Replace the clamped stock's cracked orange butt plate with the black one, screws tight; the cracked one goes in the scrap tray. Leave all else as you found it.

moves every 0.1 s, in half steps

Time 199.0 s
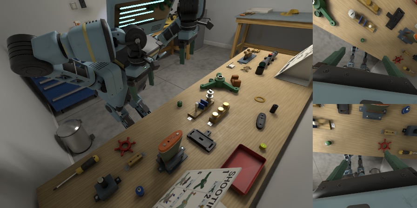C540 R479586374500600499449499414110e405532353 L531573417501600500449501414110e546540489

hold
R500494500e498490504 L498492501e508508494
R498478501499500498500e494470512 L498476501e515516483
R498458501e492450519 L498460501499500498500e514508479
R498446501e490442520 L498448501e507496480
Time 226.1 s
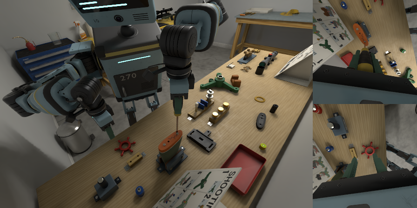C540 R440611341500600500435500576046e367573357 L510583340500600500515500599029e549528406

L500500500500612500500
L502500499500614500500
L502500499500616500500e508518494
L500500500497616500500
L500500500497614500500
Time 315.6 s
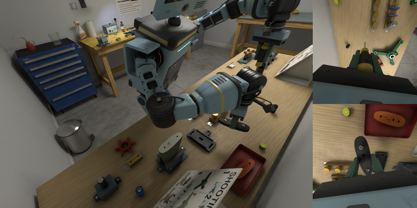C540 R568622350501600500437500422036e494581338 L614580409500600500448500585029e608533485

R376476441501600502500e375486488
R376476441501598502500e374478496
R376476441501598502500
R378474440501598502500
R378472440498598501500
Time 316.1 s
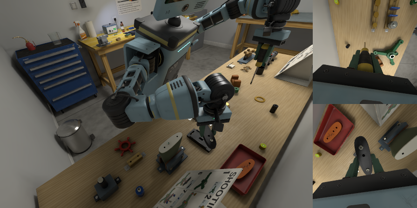C540 R535616335500600500400500502036e460576338 L614580409500600500448500585029e608533485

R379476441498598501500
R379480441500598500500
R398488450501582502500
R426496466501558502500
R460500480498534501500
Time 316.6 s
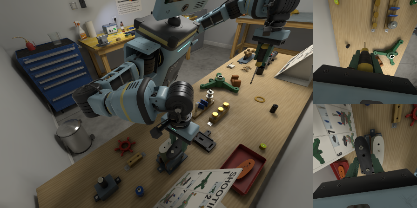C540 R507612322500600501431500572036e436570347 L614580409500600500448500585029e608533485

R484500492
hold
R502500499500500500500
hold
hold
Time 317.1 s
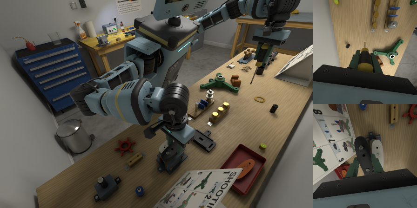C540 R505612321500600500435500576036e435570348 L614580409500600500448500585029e608533485

hold
R497500512
R494504525
R489508541
R487508553500498500500
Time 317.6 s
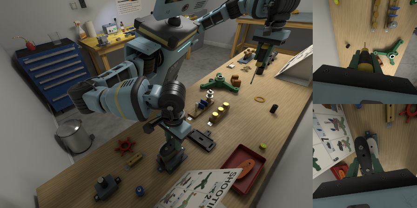C540 R503613327500600499435500576036e432569350 L614580409500600500448500585029e608533485

R490506546
R493506530
R497508515
R498512504
R500512500
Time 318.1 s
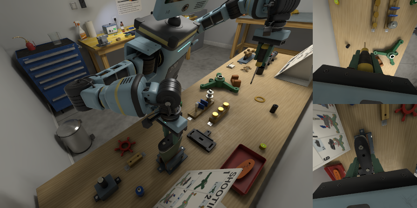C540 R502616333500600500435500576036e429568352 L614580409500600500448500585029e608533485

R500510500
R500510500
R500512500
R499514498
R499510498
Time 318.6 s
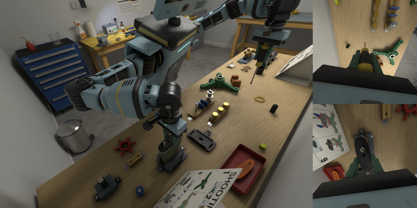C540 R502618333500600500435500576036e429568352 L614580409500600500448500585029e608533485

R499506498500500500500
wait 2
R500504497
R500502497
R500502500
hold
R498502501
R497502500
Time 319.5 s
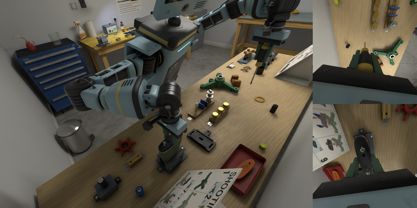C540 R502618333500600500435500576036e429568353 L614580409500600500448500585029e608533485

hold
R498502497
hold
R499504498
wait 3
R500504497
R503502498
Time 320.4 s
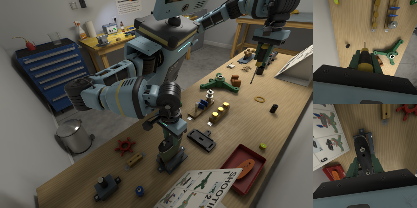C540 R502618333500600500435500576036e429568353 L614580409500600500448500585029e608533485

R502502499
R501502502
R498502501
R496502501
R496502498
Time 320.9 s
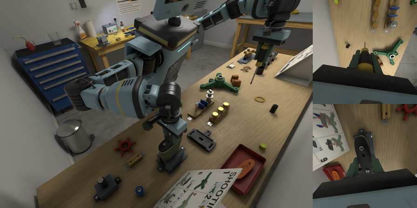C540 R502618333500600500435500576036e428568353 L614580409500600500448500585029e608533485

R498502494
R499502496
R500504497
hold
hold
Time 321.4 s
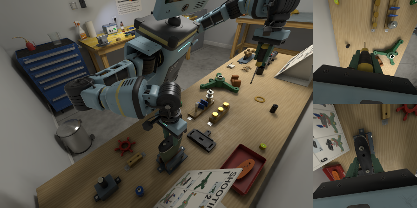C540 R502618333500600500435500576036e429568353 L614580409500600500448500585029e608533485

R499504498
hold
hold
R500500500
hold
hold
hold
R499500498500500500516
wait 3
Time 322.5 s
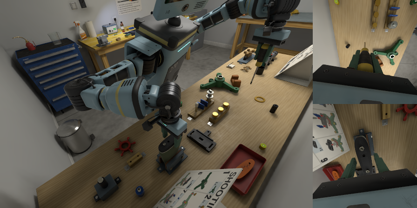C540 R502618333500600500435500576052e429568353 L614580409500600500448500585029e608533485

R500498500 L504498505500498500500
R500490500 L514494515500490500500
R503482500 L529488531500480500500
R505476504 L545482551500470500500
R520474513500494500500 L551480559501466502500
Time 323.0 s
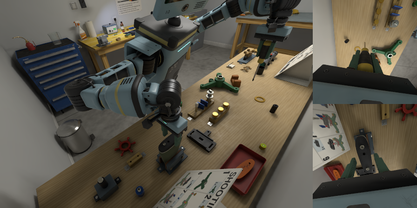C540 R502615333500600500435500576052e429568352 L620578415501600500437500577029e611532491

R548474529500486500500 L542482548501472502500
R573482545500478500500 L526490528500484500500
R592492558500472500500 L511496511
R603498565500470500500 L502498503500498500500
R607502567500470500500 L500498500
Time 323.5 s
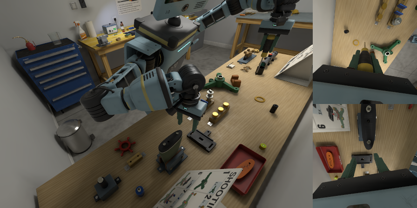C540 R522611345500600500420500561052e448574342 L626575422500600500426500568029e613531498

R607502567500468500500e627524465
R605502568500468500500e630518476
R605500568500468500500e631516487
R605500568502470499500e627502498
R607500567502470499500e622480507
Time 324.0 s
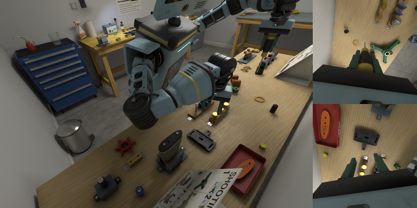C540 R551611363500600500406500535052e483578336 L626575422500600500426500568029e613531497

R603502565500470500500e616474517
R592500558499472498500e603482522
R567500542499480498500
R540502525502488499500
R517500509502494499500
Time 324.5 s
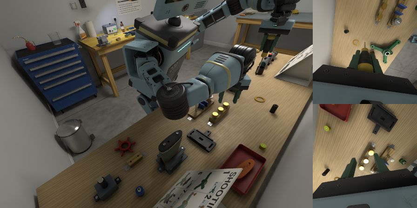C540 R572611376499600500401499515052e507574341 L626575422500600500426500568029e613531497

hold
hold
hold
B500499498
B499496491
